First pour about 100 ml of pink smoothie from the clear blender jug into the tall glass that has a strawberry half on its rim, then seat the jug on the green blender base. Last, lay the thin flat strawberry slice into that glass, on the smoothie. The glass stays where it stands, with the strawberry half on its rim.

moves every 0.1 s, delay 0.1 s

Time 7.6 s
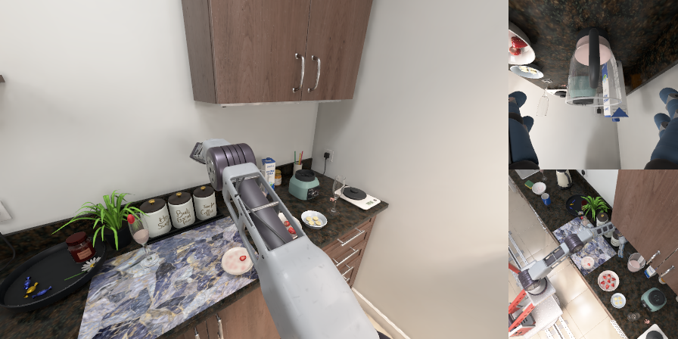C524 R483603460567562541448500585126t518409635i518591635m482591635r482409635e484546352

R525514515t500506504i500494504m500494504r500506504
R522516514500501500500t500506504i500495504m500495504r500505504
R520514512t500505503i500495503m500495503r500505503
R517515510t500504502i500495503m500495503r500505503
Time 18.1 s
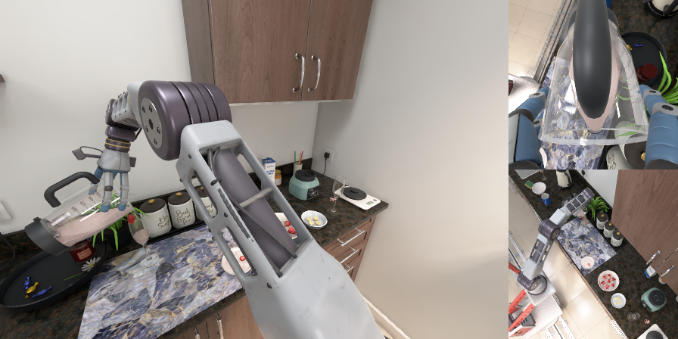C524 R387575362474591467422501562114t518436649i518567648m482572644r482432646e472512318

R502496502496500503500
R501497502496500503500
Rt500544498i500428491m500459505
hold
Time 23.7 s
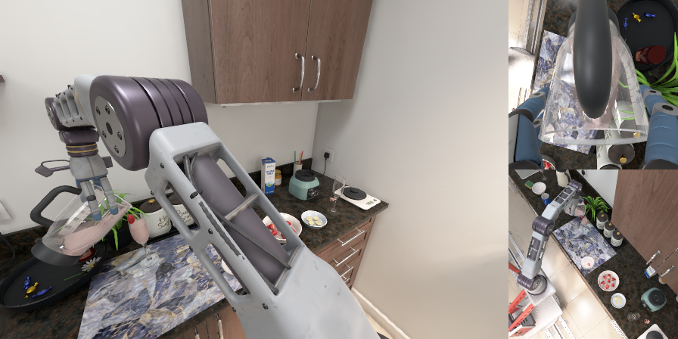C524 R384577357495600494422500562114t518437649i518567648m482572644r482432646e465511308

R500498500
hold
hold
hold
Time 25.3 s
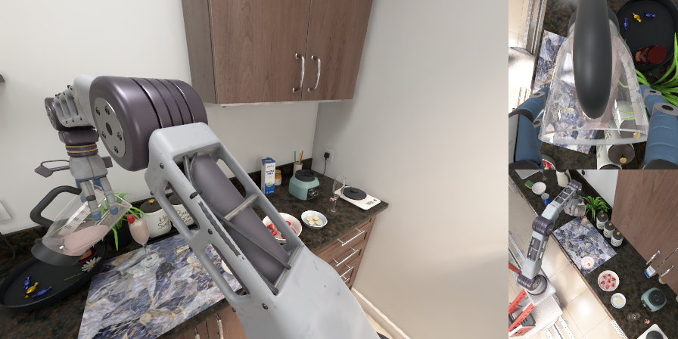C524 R384577357495600494422500562114t518437649i518567648m482572644r482432646e465511308

hold
hold
hold
hold
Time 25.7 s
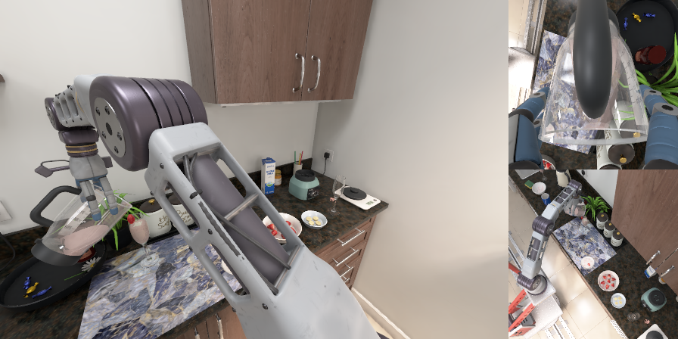C524 R384577357495600494422500562114t518437649i518567648m482572644r482432646e465511308

hold
R508489497501501499500
R516479495503503497500
R523470492505505495500i499425490m499461505r499546503
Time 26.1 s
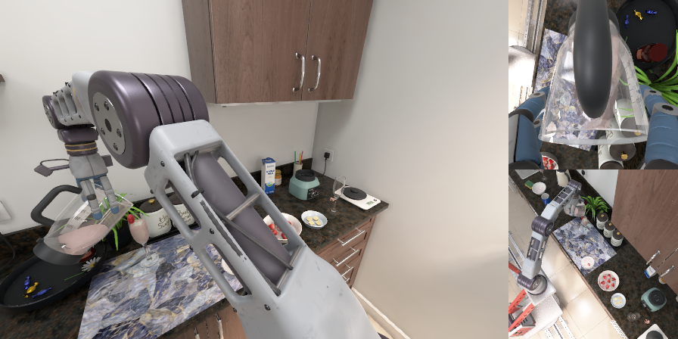C524 R386575357497600496423501563114t518437649i518567648m482572644r482432646e466510307

R527469492506506494500i499425490m499462505r499546503
R533467493507506493500i499425490m499462505r499546503
R538468497507506492500i499425490m499462505r499545503
R543476504507506493500i499425490m499462505r499545503
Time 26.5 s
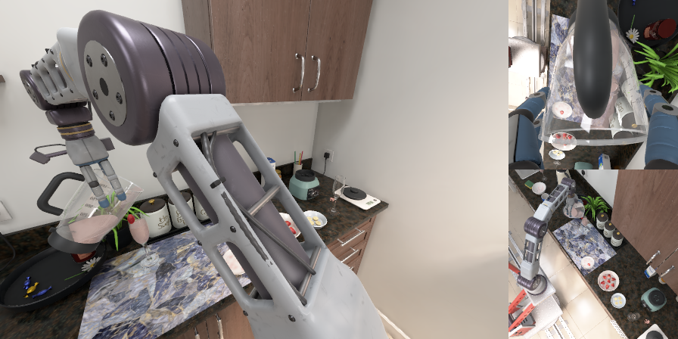C524 R399562354508599507429501570114t518437649i518567648m482572644r482432646e473501300

R547485510506506493500i499425490m499462505r499545503
R548495517504505494500i499425490m499462505r499545503
R546502521503504495500i499425490m499462505r499545503
R547504522503504495500i499425490m499462505r499545503
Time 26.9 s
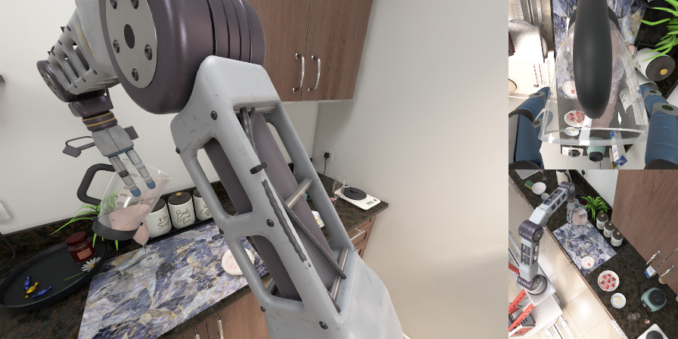C524 R419557360519597514435501576114t518437649i518567648m482572644r482432646e484493296

R546504522503503495500
R546504521502503495500
R546503521503504495500
R546504522503504495500
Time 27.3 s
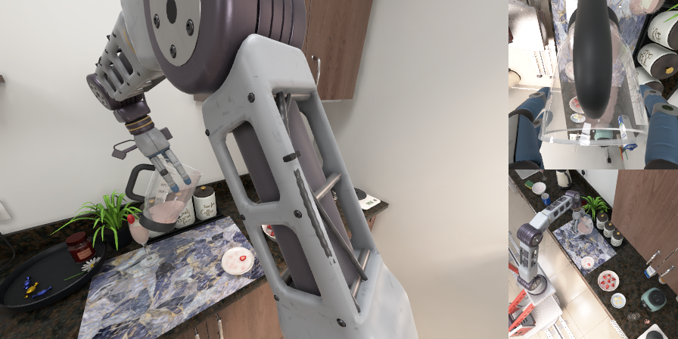C524 R440560370527594518439503579114t518437649i518567648m482572644r482432646e492489296

R546504522503504495500
R545504522503504495500
R545503521503503496500
R546504522503503496500
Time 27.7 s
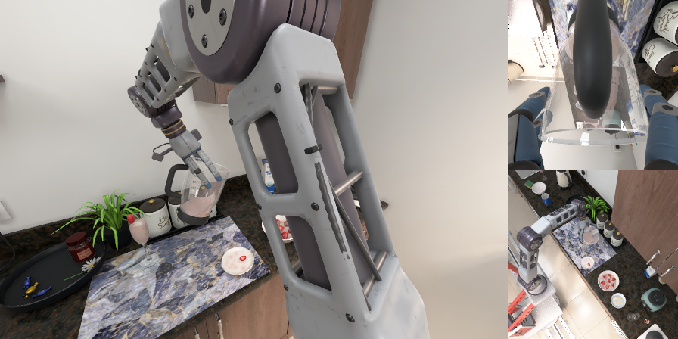C524 R460562380536591521444503583114t519437649i518567648m482572644r482432646e499487297

R546504522503504495500
R545505522503504495500
R545504521503504495500
R546504521503503495500
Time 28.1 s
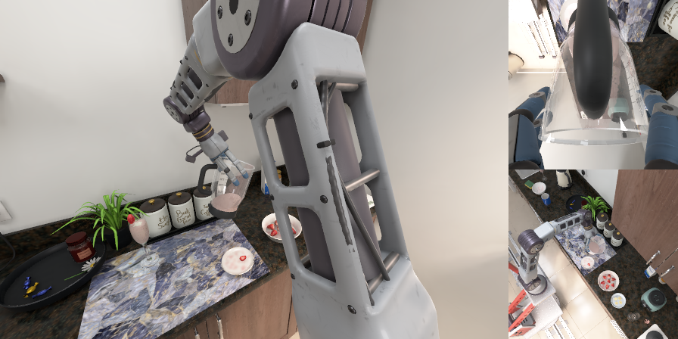C524 R480565389544587523449503586114t519437649i518567648m482572644r482432646e505486299

R545504522503503495500
R545504522504504495500
R545504522504504495500
R544504521503503495500
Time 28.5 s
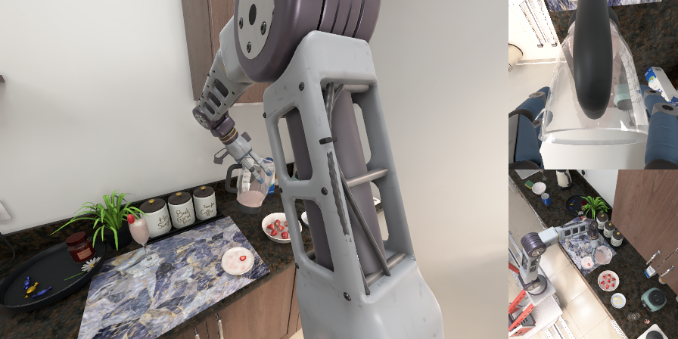C524 R501567399552582525454502589114t519437649i518567648m482572644r482432646e509487302

R541504520503503495500
R535503517503503496500
R530502514502502497500
R523502511501502498500
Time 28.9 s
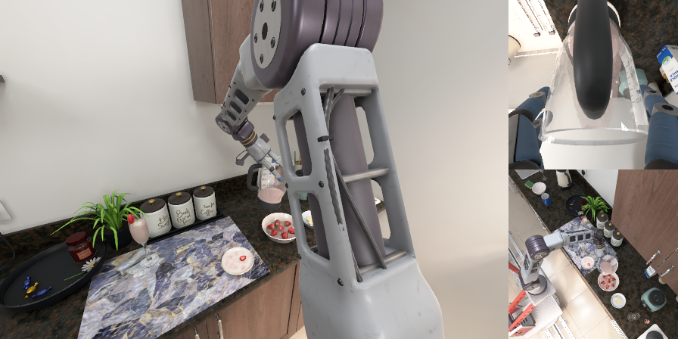C524 R518569408558577526458501591114t519437649i518567648m482572644r482432646e513488307

R516501508501502498500
R508499504
hold
R499498500501499500500
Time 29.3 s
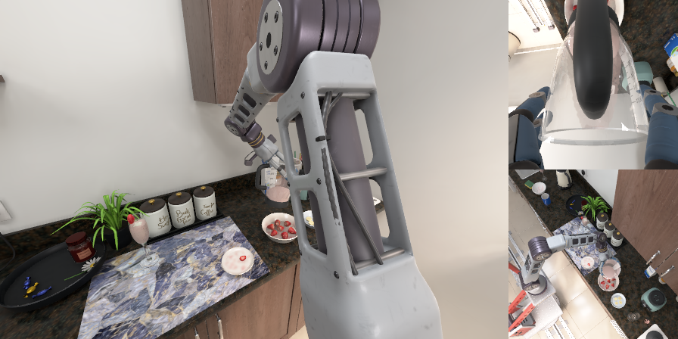C524 R525570411561575525460501592114t519437649i518567648m482572644r482432646e514489310

hold
hold
hold
R500498499
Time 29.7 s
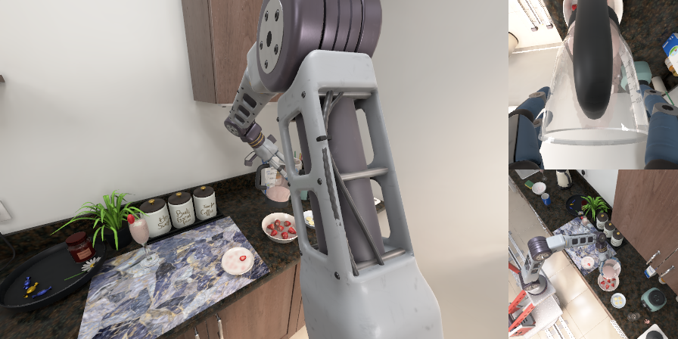C524 R524570411561575526460501591114t519437649i518567648m482572644r482432646e514489310

hold
R500498498t500545498r499544503
hold
hold
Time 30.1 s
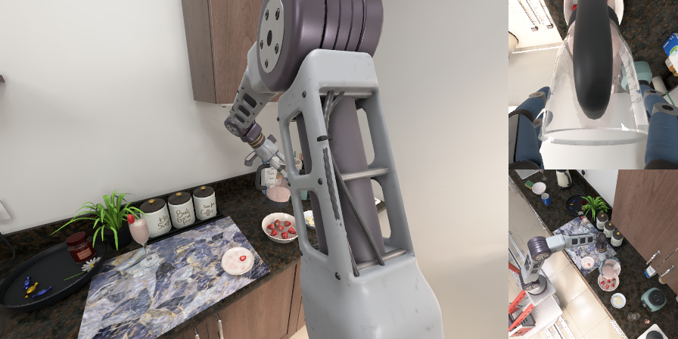C524 R525570410561575526460501591114t519437649i518567648m482572644r482432646e514489310

R499498500
hold
B500497500
B500488500
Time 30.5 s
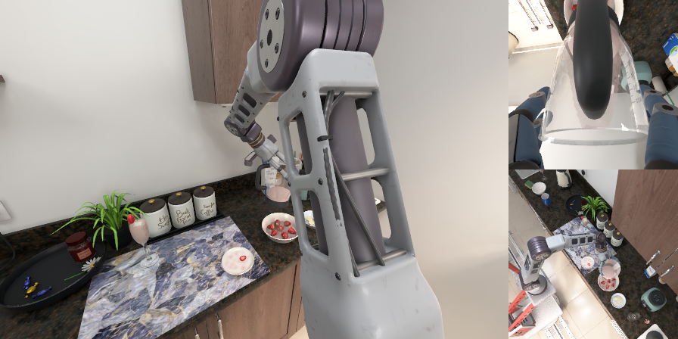C524 R524570410561575526460501591114t519437649i518567648m482572644r482432646e514489309

B500474500
B500460500
B500449500
B500443500
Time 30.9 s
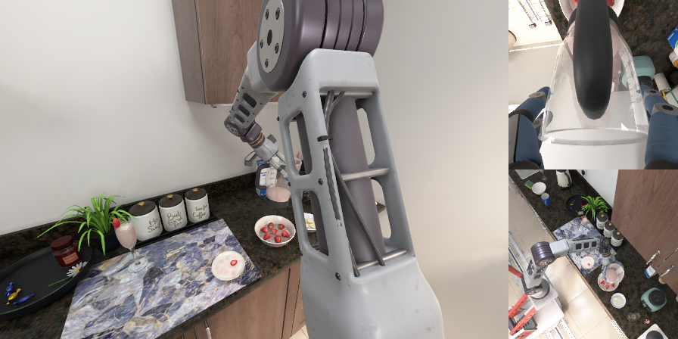C524 R524570410561575526460501591114t519437649i518567648m482572644r482432646e512489308

B500439500
B500439500
B500441500
B500448500
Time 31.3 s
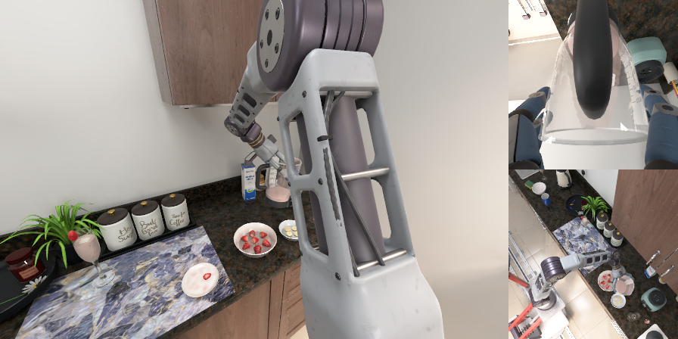C524 R524570410561575526460501591114t519437649i518567648m482572644r482432646e511489308

B500458501
B500470501
B500483500
hold
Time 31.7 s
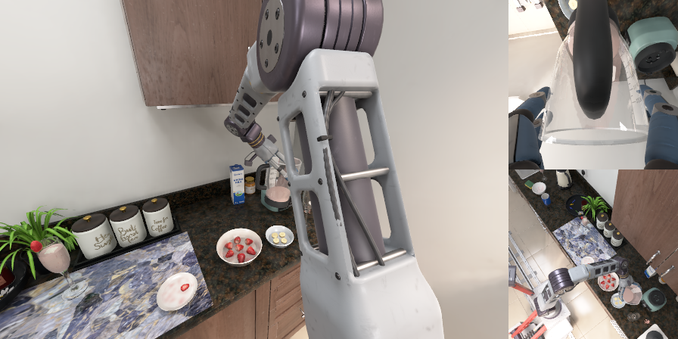C524 R524570410561575526460501591114t519437649i518567648m482572644r482432646e513489309

hold
hold
R500498500
hold
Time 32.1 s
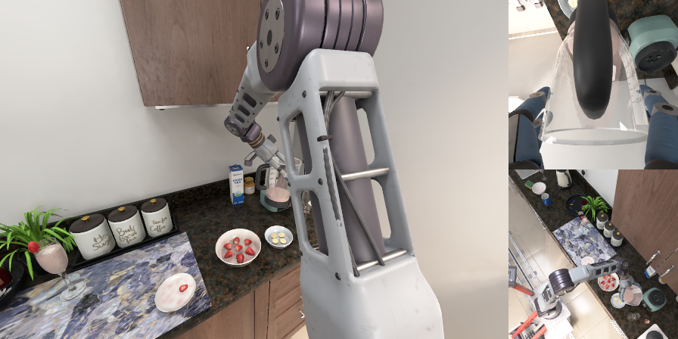C524 R524570410561575526460501591114t519437649i518567648m482572644r482432646e514489309

hold
hold
R503500512501499499500
R506501525501498498500
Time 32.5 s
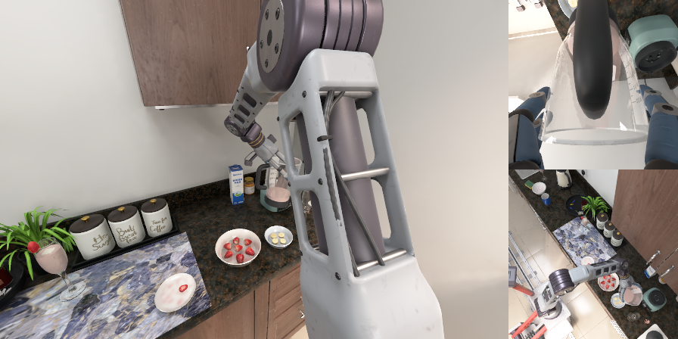C524 R525570411561575527459501591114t519437649i518567648m482572644r482432646e514489310

R508503536502497497500
R510503541503496496500
R512504548503496495500
R512504551503495495500
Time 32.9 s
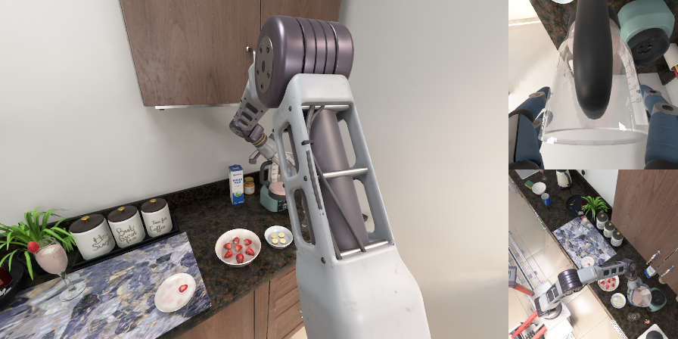C524 R529572427564570532455500589114t519437649i518567648m482572644r482432646e513494319

R512504552503495495500
R510503551503496495500
R503503549503497496500
R495502544502497497500
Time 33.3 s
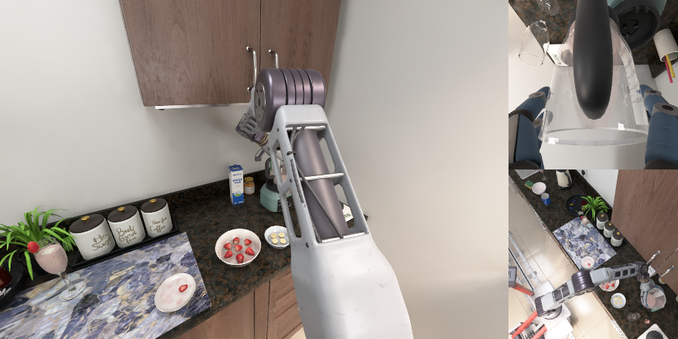C524 R534574450567565537450501587114t519437649i518567648m482572644r482432646e513506335

R489501539
R487500535501499500500r499543503
R489501527
R494502520500499502500
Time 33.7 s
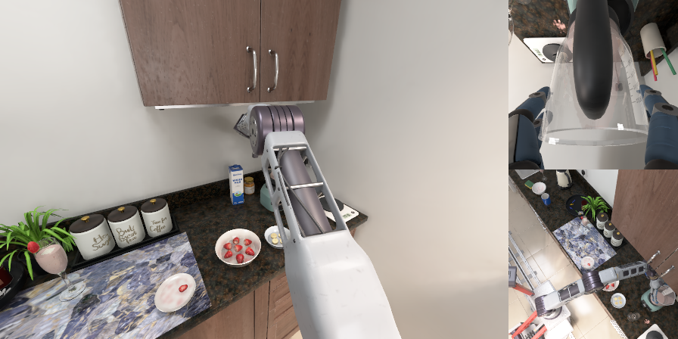C524 R530575466567563539449500586114t519437649i518567648m482572644r482432646e510522348

R500503512499500503500
R504504507498500504500
R506504503498500505500
R506503503498500505500
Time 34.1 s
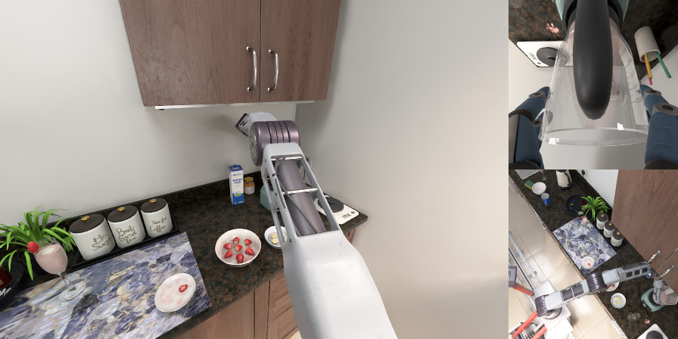C524 R530578471563567538449500586114t519437649i518567648m482572644r482432646e510531354

R505503503498499504500
R504503503498499503500
R502505503
R500508504
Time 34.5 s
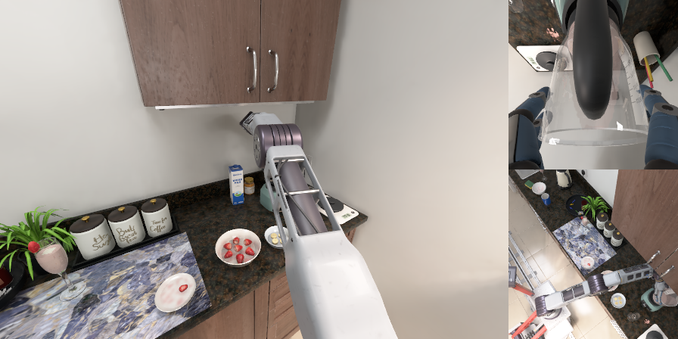C524 R532578472560572536448500585114t519437649i518567648m482572644r482432646e512533356

R499510504
R500512504
R502513504500500501500t500541499i500436495m500445503r500556501
R502514503
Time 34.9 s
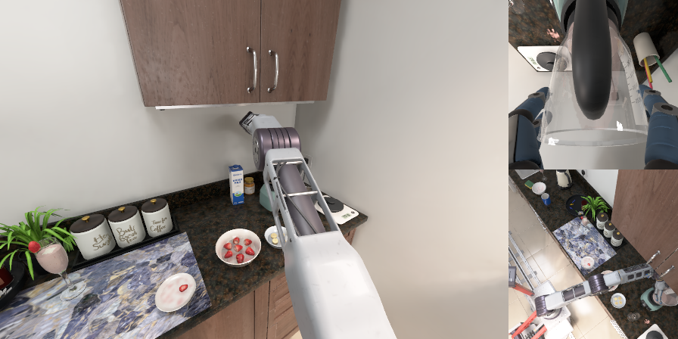C524 R531579473560572536448501586114t518436648i518566648m482571644r482431646e511536357

R502514503
hold
hold
hold
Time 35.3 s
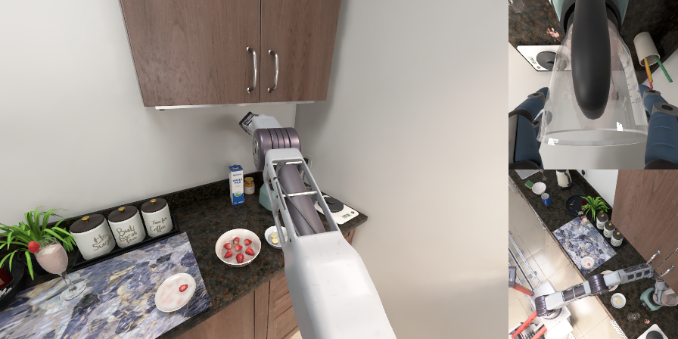C524 R531579473560571536448501586115t518436648i518566648m482570644r482431646e511536358

hold
hold
hold
R501505501
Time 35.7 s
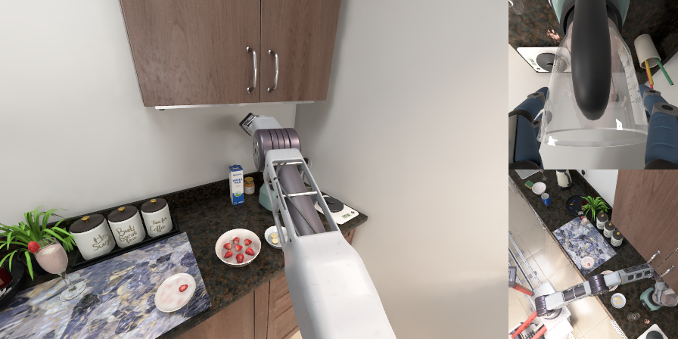C524 R531580473560572535448501585115t518435648i518566648m482570645r482431646e512536358

R500502499502500500500
R498500497503500499500
R498498496503501498500
R499498497503501497500
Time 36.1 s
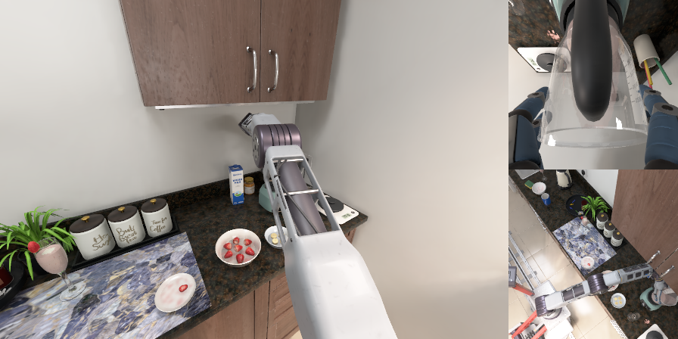C524 R530580471560571536448501585115t519436648i518567648m482570645r482431646e511533356

R500499499503500496500
R500499500503500497500
R501499501
R502500501
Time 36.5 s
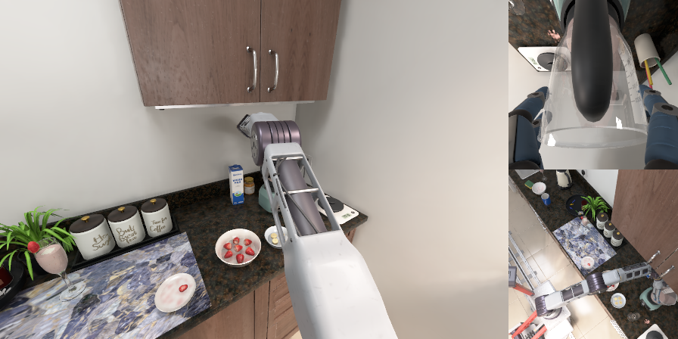C524 R529580470562570537448501586115t519435648i518566648m482570645r482431646e510531354

R502501501
R502502502
R502503503
hold
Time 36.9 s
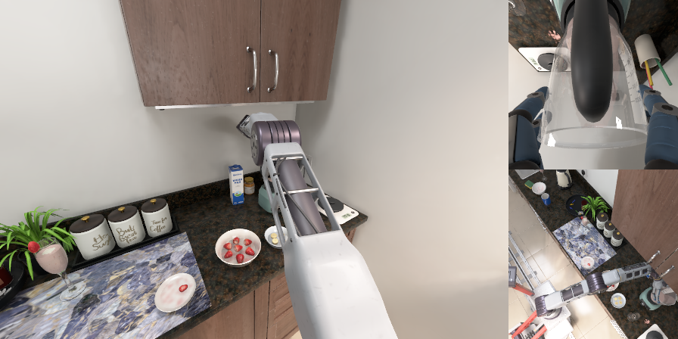C524 R529581470562570537448501586115t519435648i518566648m482570645r482431646e510531354

hold
hold
hold
R502497501502500499500
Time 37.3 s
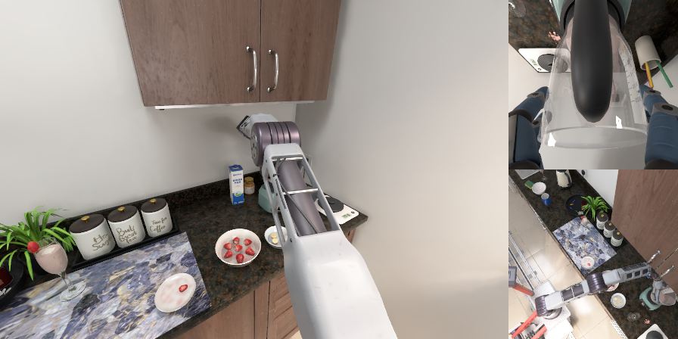C524 R529582470561570536448501585115t519435648i518566648m482570645r482431646e510532355

R501496500502500500500
R500496499502501501500
R499497499501501501500
R499499501
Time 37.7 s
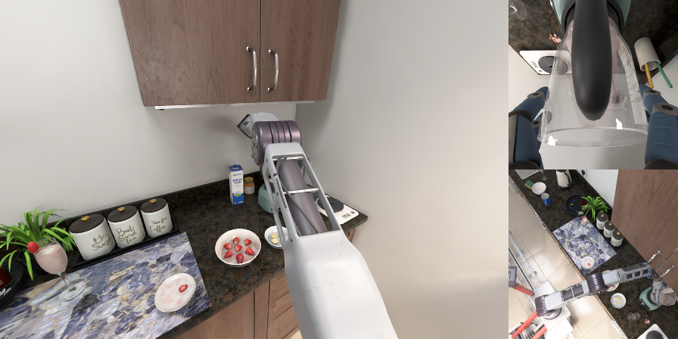C524 R529582469560572535448501586115t519436648i518566648m482570645r482431646e511531354

R498500502
R498501502
R499501502
hold
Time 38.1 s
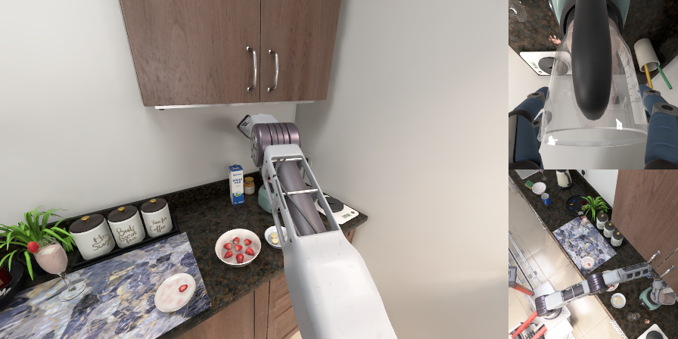C524 R528583470560572535449501586115t519435648i518566648m482570645r482431646e510532355

hold
hold
R501498499
R502497497
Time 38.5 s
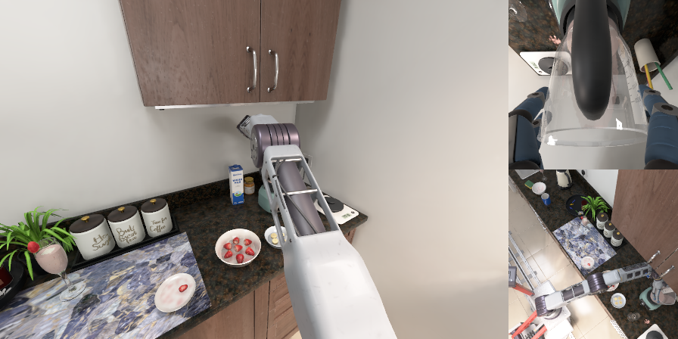C524 R528583470560572535449501586115t519436648i518566648m482570645r482431646e510533355

R503497496
R503497496
R502498497
hold
